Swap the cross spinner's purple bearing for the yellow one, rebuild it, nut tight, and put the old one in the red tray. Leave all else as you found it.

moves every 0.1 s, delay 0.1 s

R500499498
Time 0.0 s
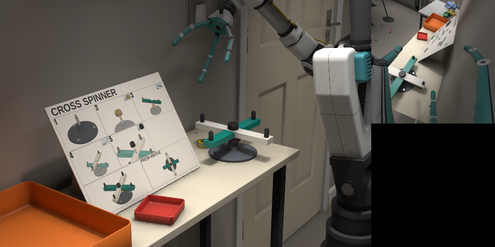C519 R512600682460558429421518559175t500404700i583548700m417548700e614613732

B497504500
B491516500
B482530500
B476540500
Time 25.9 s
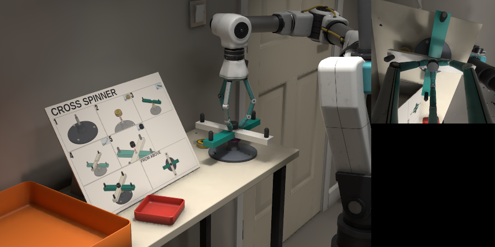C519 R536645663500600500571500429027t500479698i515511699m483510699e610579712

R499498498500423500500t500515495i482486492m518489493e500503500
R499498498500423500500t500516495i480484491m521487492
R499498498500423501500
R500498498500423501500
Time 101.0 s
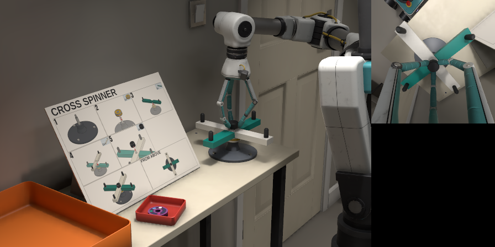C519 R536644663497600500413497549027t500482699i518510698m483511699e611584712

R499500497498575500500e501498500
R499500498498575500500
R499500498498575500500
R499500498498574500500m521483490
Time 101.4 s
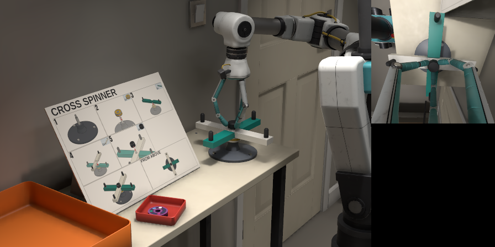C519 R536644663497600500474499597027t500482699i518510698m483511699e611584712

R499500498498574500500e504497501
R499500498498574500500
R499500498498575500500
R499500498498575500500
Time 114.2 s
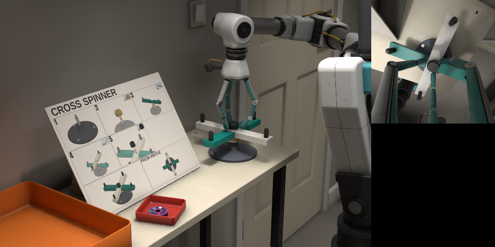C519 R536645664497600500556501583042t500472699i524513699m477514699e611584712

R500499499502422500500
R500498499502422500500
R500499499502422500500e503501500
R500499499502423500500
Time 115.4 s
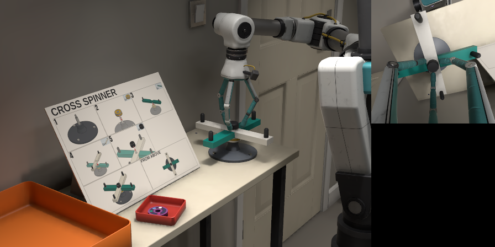C519 R536645664497600500403497477042t500472699i524513699m477514699e611585712

hold
hold
hold
Rt500503500i498499500m502499500
Rt500505500i496498500m504497500
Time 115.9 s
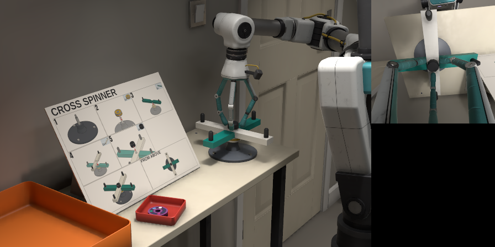C519 R536645664497600500404497471041t500473699i523513699m477514699e611585712

R500499498500501500500
R500499498500502500500t500505500i496498500m504498500
R500499498500504500500t500505500i496498500m504498500
R500499499500508500500t500499500i496498500m504498500
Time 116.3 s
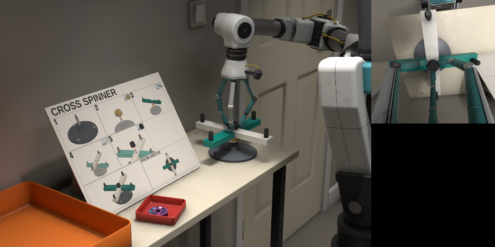C519 R536645664497600500404497473031t500478700i518511699m481511699e611585712

R500499499499527500500t500501500i500500501m500499500
R500499499499548500500t500509497i491495497m509495497e502498500
R500499498498565500500t500517495i482491494m516490494
R500498499498573500500i482491493
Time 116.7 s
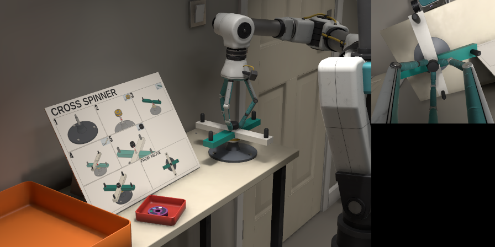C519 R536645664497600500401497512028t500479699i518509699m484511699e611585712

R500498498498575500500t500514496i482492493m515489494e502498500
R500498499498576500500
R500498499498577500500i482493494
R500498499498577500500t500513496m515489494
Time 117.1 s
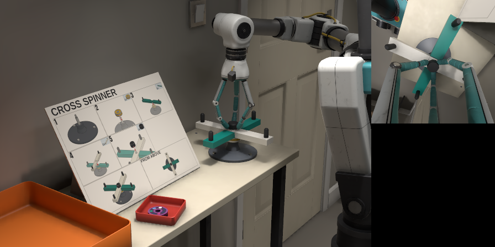C519 R536645664498600500440498580027t500480699i517509699m483511699e611584712

R500498499498577501500e504496500
R500498499498577501500
R500498498498577501500
R500498498498577500500
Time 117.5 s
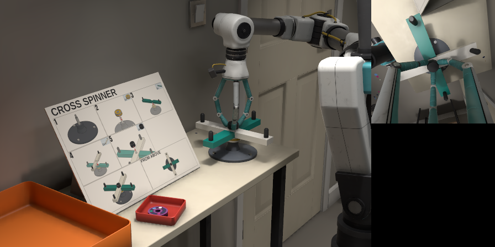C519 R536645664497600500519500598027t500480699i517509699m483510699e611583712

R500498498498577500500
R500498498498577500500e502498500
R500498498498577500500
R500498498498577500500
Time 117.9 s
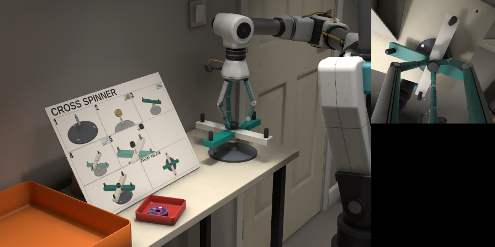C519 R536645664498600500585502552027t500480699i517509699m483511699e611583712

R500498498498577500500
R500498498498577501500t500514496i481493493m516487494e504497500
R500498498499577501500t500516495i478492491m518485492
R500498498499577501500t500517494i476490490m521484491
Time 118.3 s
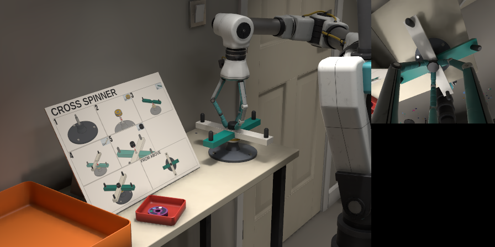C519 R536645664497600500596503472027t500480699i517510699m483510699e611582712

R500498498498577500500t500518494i475489490m522484490
R500498498498577500500
R500498498498577500500e502498500
R500498498498577500500
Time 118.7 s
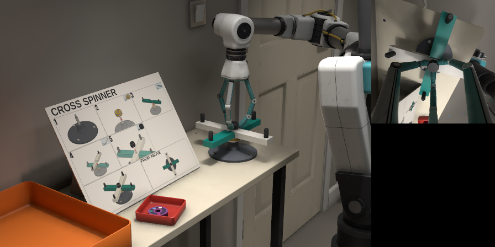C519 R536645664498600500544501410027t500480699i517509699m483510699e611582712

R500498498498577500500
R500498498498577501500
R499498498498577500500e502498500
R499498498499574500500
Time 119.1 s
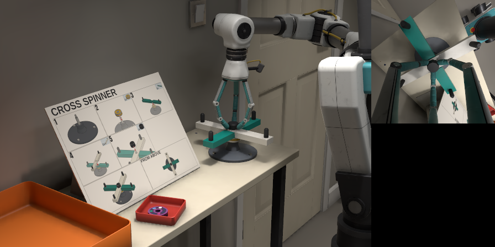C519 R536645664497600500464499407026t500480699i517509699m483510699e611581712

R499498499499554500500
R499498499500532500500
hold
Ri474490490m522484490
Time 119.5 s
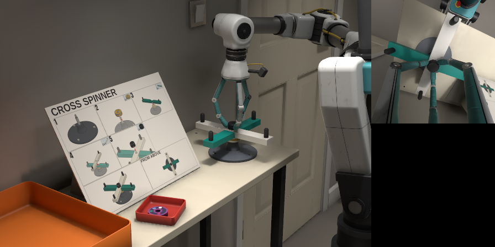C519 R536645664498600500426499433026t500480699i517509699m483510699e611581712

hold
hold
R499498499500499501500t500514496i481493493m517488493
Rt500505499i493497498m506496498
R500498499500498501500t500499500i501500500m499500500
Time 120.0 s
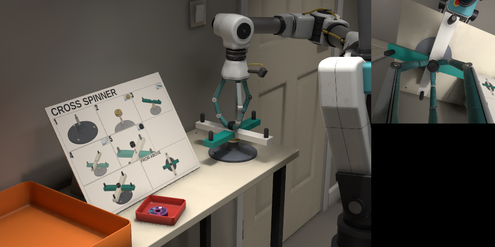C519 R536645664498600500425498434027t500480699i517509699m483510699e611581712

R500498499500494500500t500499500i501501500m499501500
R500498499501475500500t500499500i501501500m498501500
R500499499501453500500t500498500i501501500m498501500e503501500
R500499499502435500500t500496500i504502500m496502500
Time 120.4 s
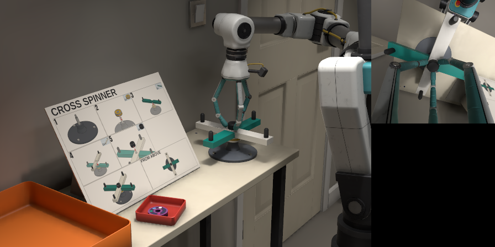C519 R536645664497600500434498425032t500477699i519511699m481511699e611581712

R500499498502427500500t500495500i504502500
R500499498502424500500t500497500i503502500
R500499498502423500500m499501500e503504501
R500499499503423500500i501501500
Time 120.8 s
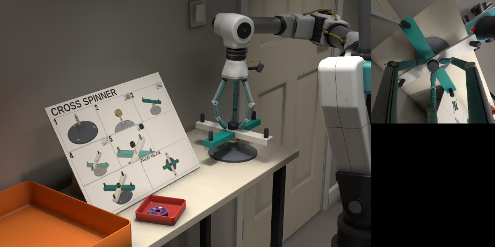C519 R536645663497600500505500400041t500473699i523513699m477513699e611582712

R501499499503423500500
R501499499503422500500m499500500e502501500
R501499498502422500500
R500499499502422500500
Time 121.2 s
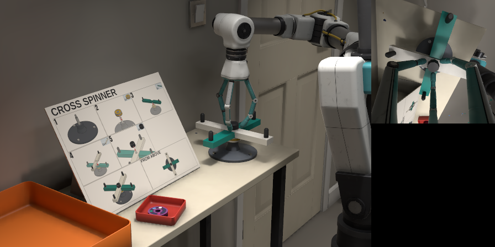C519 R536645664497600500577502436042t500473699i524514699m476514699e611582712

R500498498502423500500
R500499499502423500500
R500499498502423500500e502501500
R500499499502423500500
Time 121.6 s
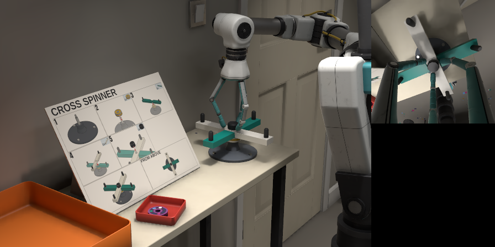C519 R536645664497600500599503514042t500473699i524514699m476514699e611583712

R500499499502423500500
R500499499502422500500
R500499499502422500500
R500499498502422500500e503502501
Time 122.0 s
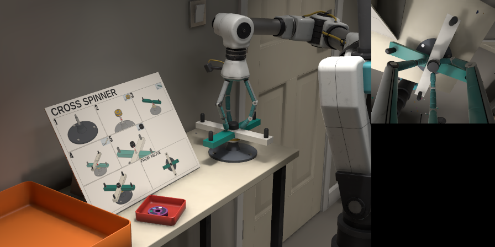C519 R536645664498600500556502583042t500473699i524514699m476514699e611584712

R500498498502423500500
R500499498502423500500
R500499499502423500500
R500499499502423500500e504501501
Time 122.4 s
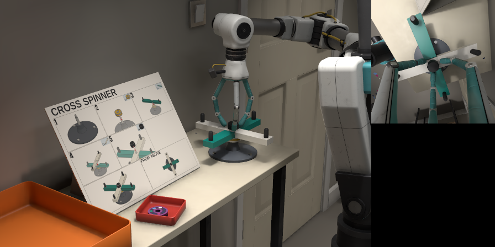C519 R536645663498600500476500597042t500473699i524514699m476514699e611584712

R501499499502423500500
R501499498502423500500
R500499498502422500500
R500499499502422500500
